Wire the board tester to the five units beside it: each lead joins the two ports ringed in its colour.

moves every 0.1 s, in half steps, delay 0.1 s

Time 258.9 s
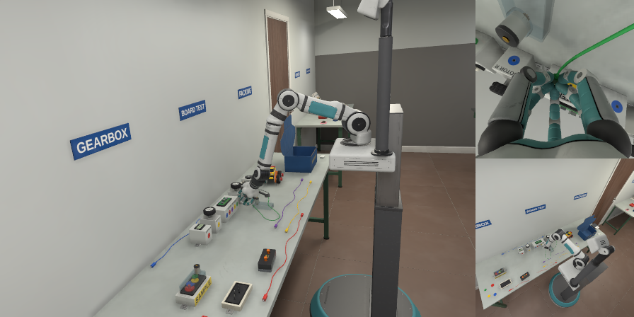C516 R490694707457577547416485448007t500484645i517500644m506507642r494508642l492496642e556551676

R486510509
R485500507
R491500505
R497498503
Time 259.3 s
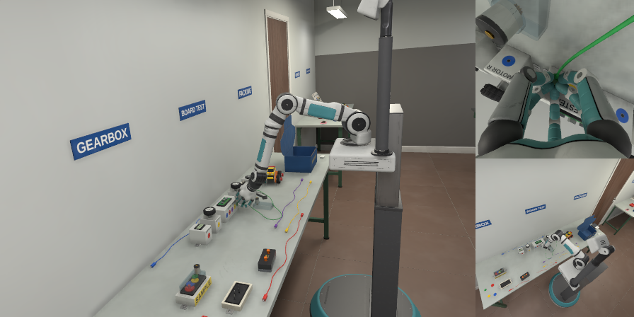C516 R487696709457577547416486447007t500484645i517500644m506507642r494508642l492496642e555554677

Rt500505497i491498496m498498498r502497498l502502498
Rt500506497i489498495m497497498r503496497l503503498
hold
R500496503t500507496i487499494m496496497r504495496l505504497
R497496503501498504500t500513492i480501488m491490491r509488491l512506491
R495496504502498506500t500515491i478502486m490488489r510487489l514507489
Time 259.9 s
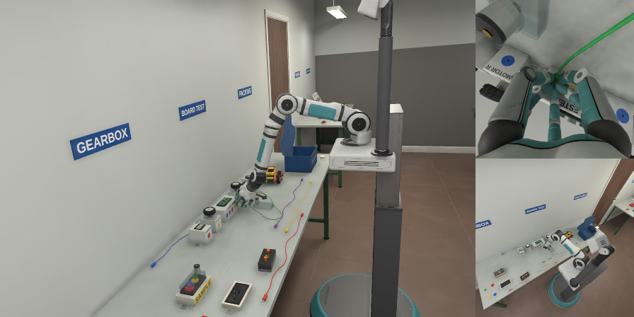C516 R487696709457577547416485447007t500484645i517500644m506507642r494507642l493496642e555554677

R495496507503496510500t500515491i477502486m490487489r510487489l514507490
R495496507506492516500
R495496507507492518500
R495496507507492518500i478501487l512507490
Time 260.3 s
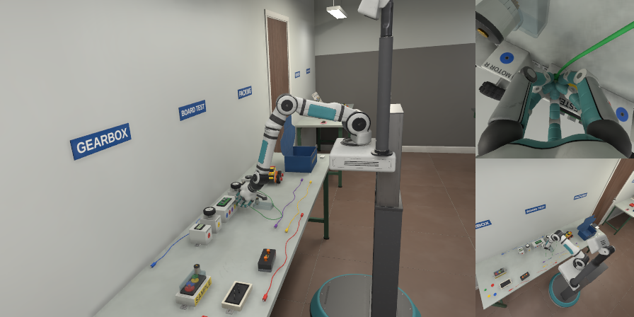C516 R486695709449571547420480443005t500485644i516501644m506506642r495507641l495495641e555556677

R492496506506492516500
R489496506504494515500
R492496506503496510500
hold
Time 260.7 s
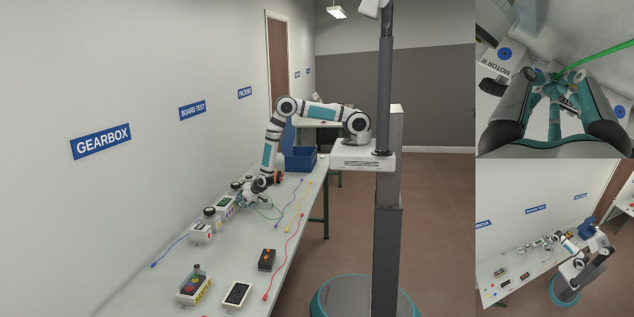C516 R486695709440565547425475438005t500485644i516501644m506506641r495507641l496496640e554558678

R494496505
hold
R497496505
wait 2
Rt500509495i487501493m494493494r506493494l506504495
R498496504t500501500i499500500m499499500r501499500l501500500
Rt500499500i501500500m500501500r500501500l499500500
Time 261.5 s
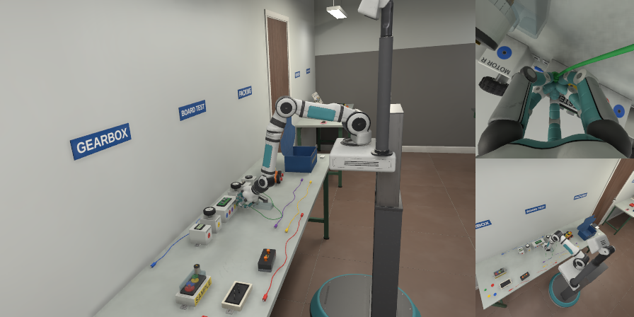C516 R486695709439564547426475438006t500485644i516501644m505506641r494507642l495496640e554558678

R500498503500502503500m501501500
R507502499498508501500t500500499i499499499r500500499l499500499
R515504496497514500500t500499499i499499499m500501499r500501499
R519506495497516500500t500497500i501499499m502503500r499502499l497499500
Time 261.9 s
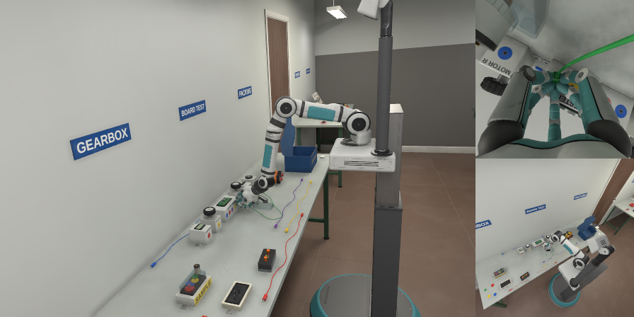C516 R486695709440563549424474441010t500482645i519501645m507507642r493509643l494495641e554558676

R522506495498514501500t500497500i501497500m504506501r497505501l493499502
R514502499500508500500t500497501i502496501m504507503r496506502l491499503
Rt500497501i502495501m504507503r496506503l490499504
Ri502496502m504506503r496505503l491499504
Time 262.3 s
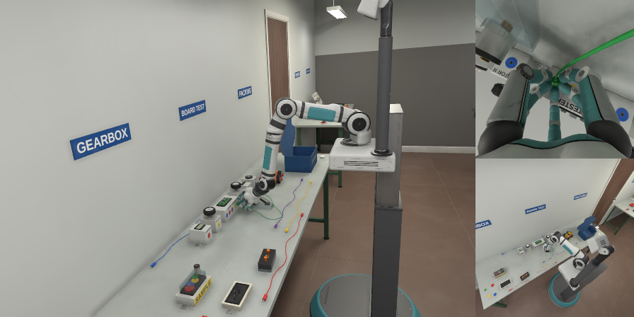C516 R490697708445564553419473448021t500479645i520497645m510513643r490514643l487494642e553559674

Rt500498501r497504502l493499503
Ri502498501m502503502
Rr499502501l497500501
Rt500503501i497500501m499499501r501499501l502501501
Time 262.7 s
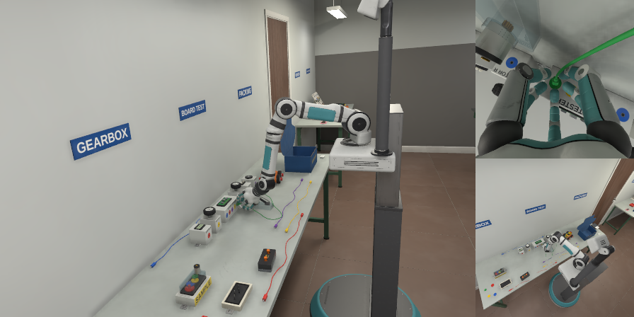C516 R490697708445564553419474448030t500477646i522493646m514519646r486518646l478493646e553559674

Rt500506500i493501500m496495500r504495500l506502500
R502498499t500509500i490503500m494493500r506492500l509503500
Rt500506500i494502500m497496500r503496500l505502500
R501498502t500505500i494502500m497495500r503496500l505502500
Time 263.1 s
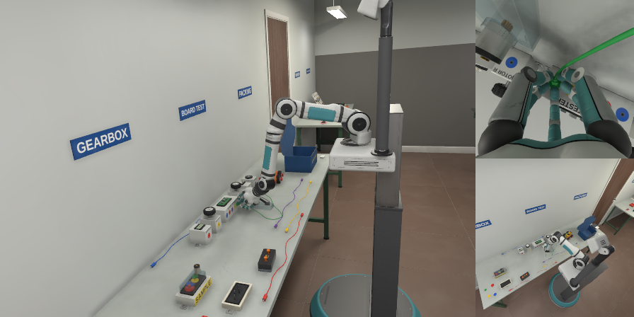C516 R490697708445564553419474448016t500484647i516495647m509513647r491513647l485495647e553559674

Rt500502498i496501497m498497498r502498498l503501498
Rt500505496i491502494m495493495r505494495l507502495
Rt500510495i485504492m492489493r508489493l512504493
Rt500510496i485504492m492490493r507490494l512504494
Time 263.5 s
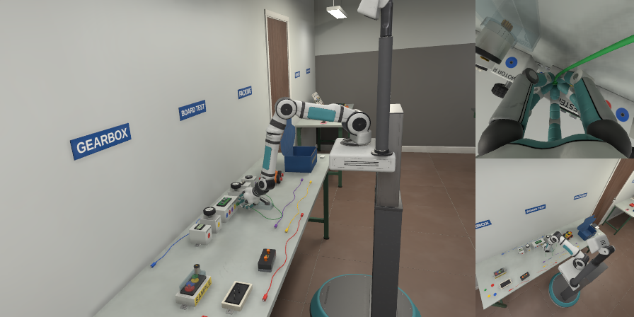C516 R489697708445564553419474448008t500487645i513497646m507509645r493510644l490497644e553559674

Rt500509496i486503493m493491494l510503495
Rt500510495i485503491m492490493r507490493l511504493
Rt500511494i483504490m491488492r508488492l513504492
R500500503t500512493i481504489m490487490r509487491l514505491
R495498504
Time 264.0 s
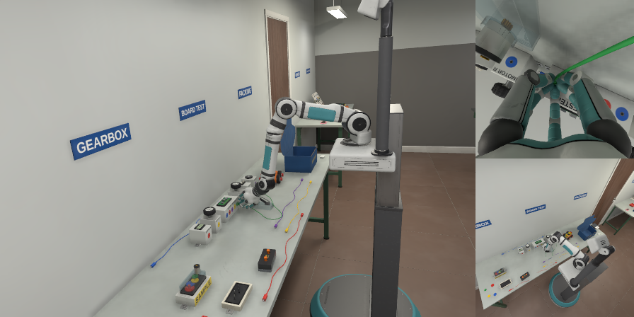C516 R489697708444564553419473448007t500488646i513499646m507508645r494509645l491496644e553559674

R491496505
R487494506
R485494507
hold
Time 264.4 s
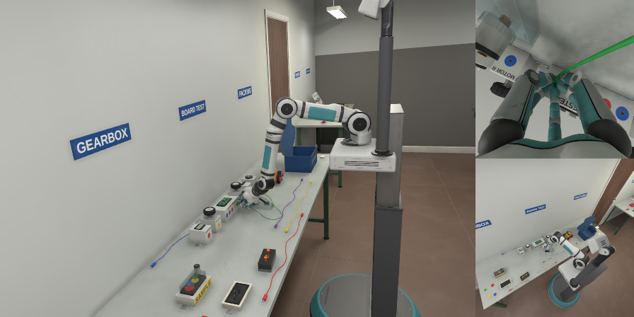C516 R489696708445565553419474448005t500487646i513499646m507508645r495507644l492495644e553559674

hold
R494498508
R496500508
R492500509
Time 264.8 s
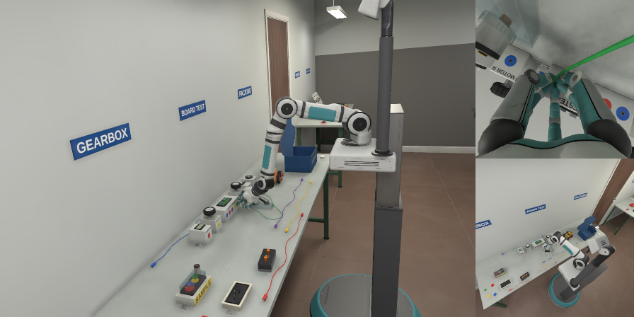C516 R489696708445564553419474448005t500487646i513498646m507508645r495507644l492495644e553559674

R488496510500502503500
R480494511
R476494512
R482494510
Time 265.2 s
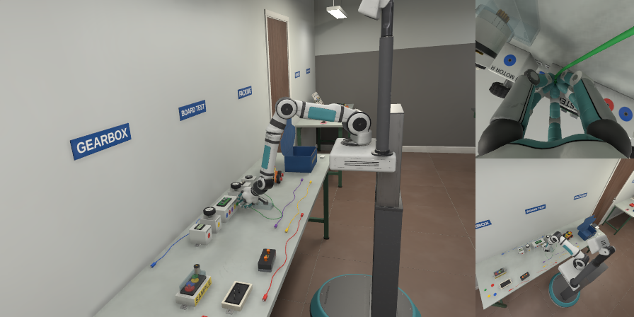C516 R488696709445565553418474448004t500487646i514498647m507507645r496506643l493495644e553559674

R482494510t500512493i482504489m491490492r506491493l510506493
Rt500513493i480504488m490489491r507490492l511507492
R485494510
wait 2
R494494505t500511494i483504490m491491493r505492494l509506494
R501494502t500502497i494500495m498500498r499501499l498502499
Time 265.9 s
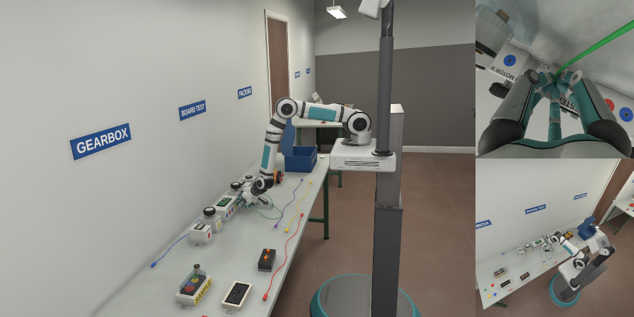C516 R488696709446565553418474448004t500487646i514497647m507507645r496506643l493495643e553559674

R501494502t500491499i506496499m505510501r491511502l486498502
R503494500t500487500i510495500m508513502r489514503l483497503
R509492498t500487501i510494501l486497503
R512490495t500494501i508496501
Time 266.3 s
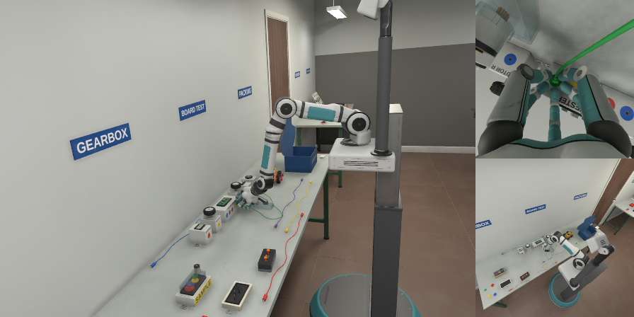C516 R488695708445564554419473448031t500475646i522493646m514518646r486518646l479493646e554558674

R509486495i503499501
R510480497t500501500
R512466495i499500500
R518454493500498500500
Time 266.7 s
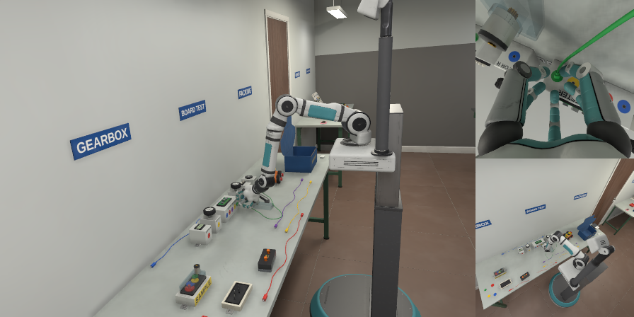C516 R490691707445564553419473448036t500474647i526492647m515521647r484521647l476492647e555553673

R530440486497492500500
R542434478496486501500
R545446473493478501500
R542464473490468500500
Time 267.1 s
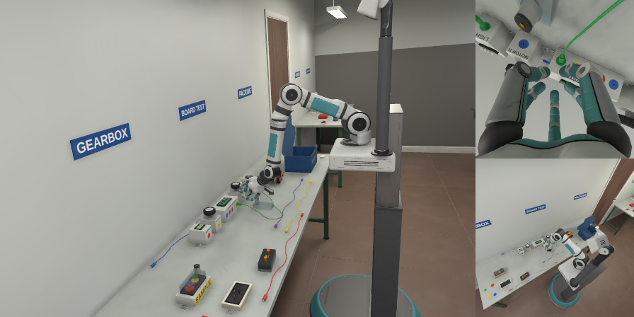C516 R498678702439565545425471441036t500474646i525491647m515521647r484521647l476492647e562539673

R541478474490464500500
R538486474490464500500
R535492474490464498500
R535494476490464498500
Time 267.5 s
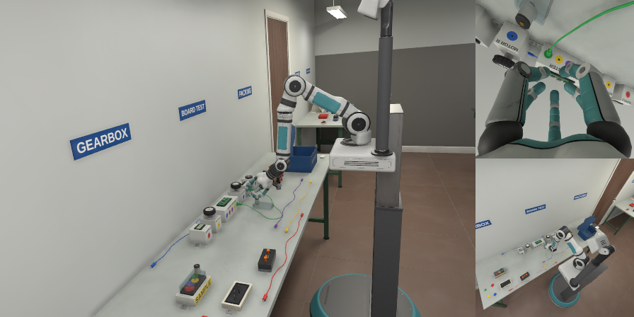C516 R506675695430568522443467425036t500474646i525491647m515521647r484521647l476492647e567532679

R533496478490464498500
R531496477489464496500
R531498477489464496500
R529498479489464496500
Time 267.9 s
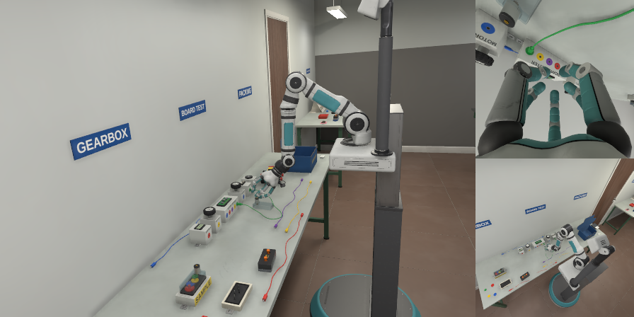C516 R512675689430571498464462415036t500474646i525491647m515521647r484521647l476492647e570529688

R529498479491464495500
R529496479492464494500
R529496479492464494500
R529498479492464494500
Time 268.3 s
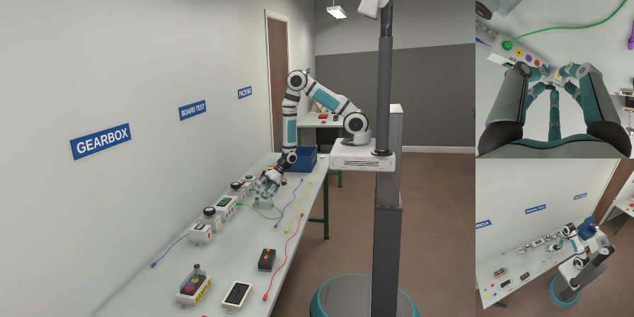C516 R519674683437573475486457411036t500474646i525491647m515521647r484521647l476492647e573528694

R529498476492464491500
R529498476492464491500
R531496475494464492500
R534496472494464492500
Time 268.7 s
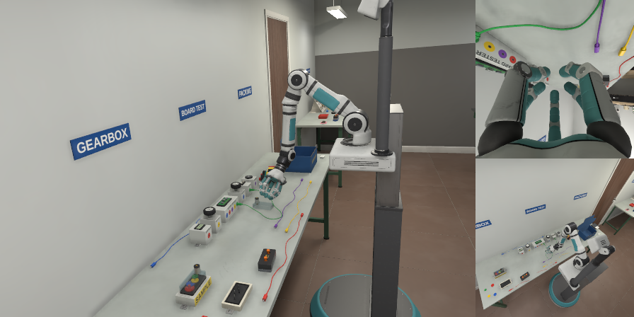C516 R525674677451575456508453412036t500474646i525491647m515521647r484521647l476492647e575527697

R535496471495464491500
R536498468495464491500
R534498469496470493500
R532498473498476494500
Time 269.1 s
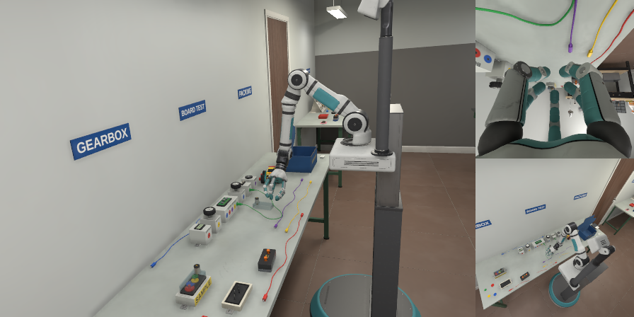C516 R533674670469576443526449418036t500474646i525491647m515521647r484521647l476492647e575527697

R526496478499482496500
R519498485499488496500
R511498491
hold
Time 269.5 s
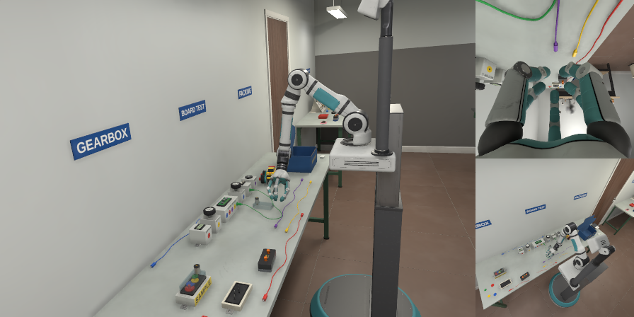C516 R537674666477577440532448421036t500474646i525491647m515521647r484521647l476492647e574527695

hold
hold
R499508493
R496522483
R490538469500498500500
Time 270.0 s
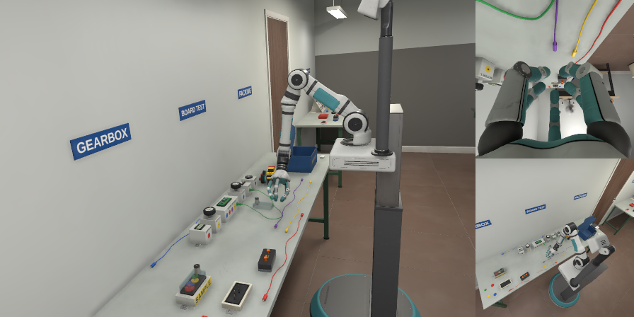C516 R537675665477577440532448421036t500474646i525491647m515521647r484521647l476492647e572529695

R486552457
R482564450
R484570449
R488562461
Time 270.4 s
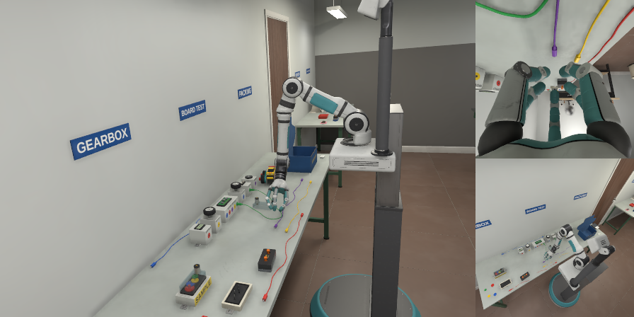C516 R533688655478577440533448421036t500474646i525491647m515521647r484521647l476492647e562542688

R494550477
R498536488
R501526494
R502518499
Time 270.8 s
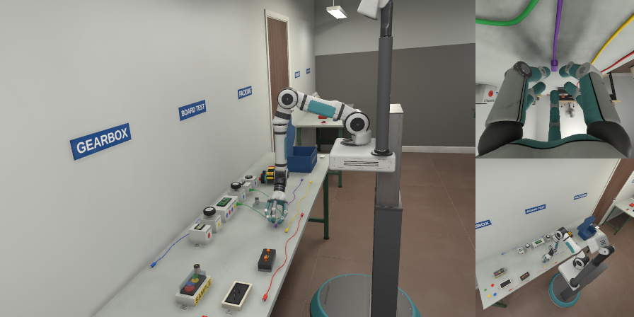C516 R531699650478577440533448421036t500474646i525491647m515521647r484521647l476492647e557550686

R501510502
R501504502
hold
hold
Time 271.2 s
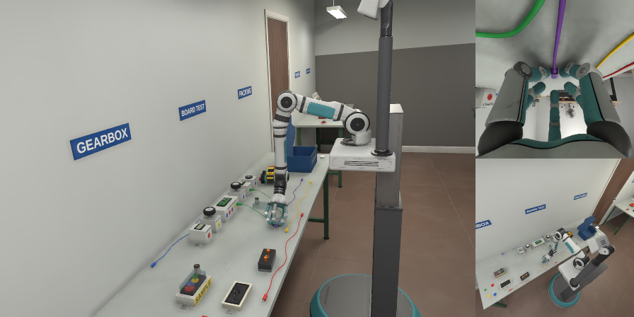C516 R531701650477577440533448421035t500475646i525492647m515521647r484521647l476492647e557552686

R503502503t500500501i498501500m498498500r501499500l502501500
R504504505t500504501i495502500m496495500r503496500l505502500
R505504503t500507501i492502500r505493500l508503500
R504506502t500504501i495501500m496495500r503496500l505502500
R504506502t500498501i500499500m496495500r504496500l506502500
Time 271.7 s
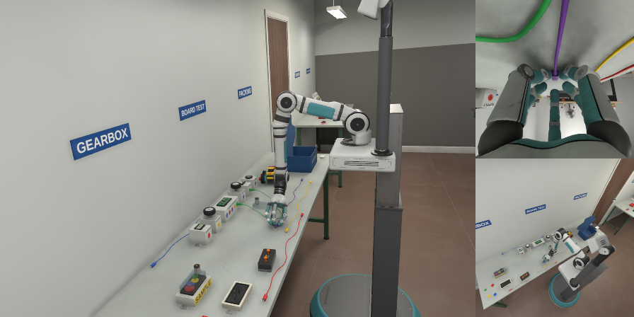C516 R531702650477577440533448421024t500481647i520495647m512517647r488517647l481494647e557553686

R504504502t500501500i496498499m498498499r502498499l503501499
Rt500504498i491499496m496495496r504494496l507502496
Rt500507496i486500493m494492493r506491493l510503493
Rt500507496i485500492m494491493r507491493l510503493
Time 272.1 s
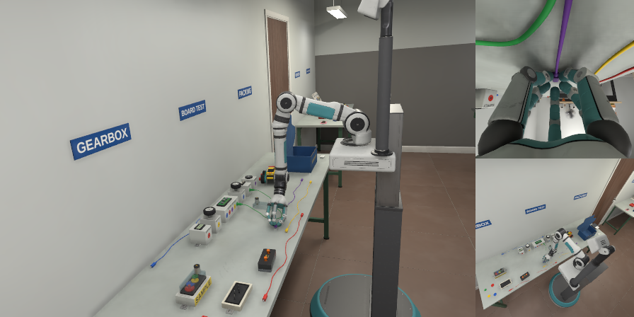C516 R531703651477577440533448421014t500484645i519498646m508511645r491512645l487496645e556553686

Ri486498494m496494496r504494496l507502496
Rt500503499i491497497m499500500r501499500l500501500
Rt500501500i495496499m501503502r498502502l497500502
R501490502
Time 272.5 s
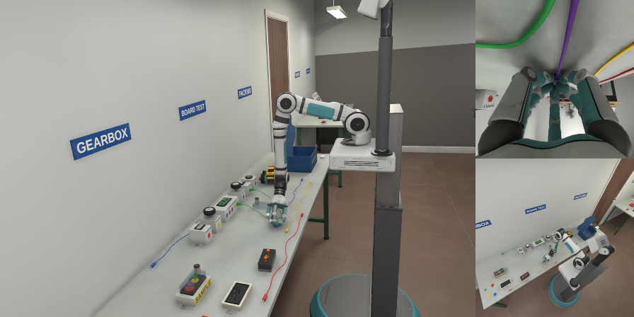C516 R531703650477577440533448421008t500485645i518500645m506508642r493509643l491496642e556554686

R500482503m501502501
R498468507
R495452509
R489430512500506500500
